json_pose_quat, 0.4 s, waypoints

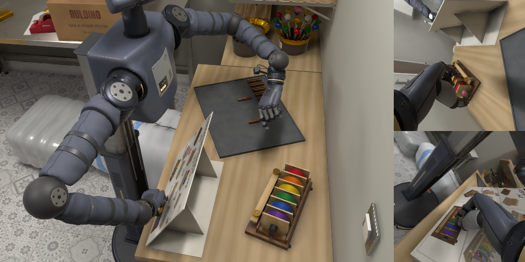R 158 -268 66, 16 20 -97, -38 92 12, 0, tips 15 39 124, 18 50 125, 6 44 72, -10 40 64, -21 39 58. L 471 140 193, 39 -20 -90, 44 90 0, 40, tips 15 -9 124, 15 -84 126, 6 -44 74, -10 -40 66, -21 -39 60. Base. Camera 569 -931 1170, -25 67 -69, 95 31 -4
{"right": {"position": [0.158, -0.268, 0.066], "rotation": [0.099, -0.186, 0.974, 0.083], "gripper": 0.000, "thumb": [0.015, 0.039, 0.124], "index": [0.018, 0.050, 0.125], "middle": [0.006, 0.044, 0.072], "ring": [-0.010, 0.040, 0.064], "little": [-0.021, 0.039, 0.058]}, "left": {"position": [0.471, 0.140, 0.193], "rotation": [0.220, 0.222, 0.949, -0.052], "gripper": 0.040, "thumb": [0.015, -0.009, 0.124], "index": [0.015, -0.084, 0.126], "middle": [0.006, -0.044, 0.074], "ring": [-0.010, -0.040, 0.066], "little": [-0.021, -0.039, 0.060]}, "base": [0.000, 0.000, 0.000]}

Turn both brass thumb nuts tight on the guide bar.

{"right": {"position": [0.175, -0.266, 0.066], "thumb": [0.015, 0.044, 0.122], "index": [0.019, 0.050, 0.124], "middle": [0.006, 0.044, 0.071], "ring": [-0.010, 0.040, 0.063], "little": [-0.021, 0.039, 0.057]}, "left": {"index": [0.015, -0.085, 0.125]}}
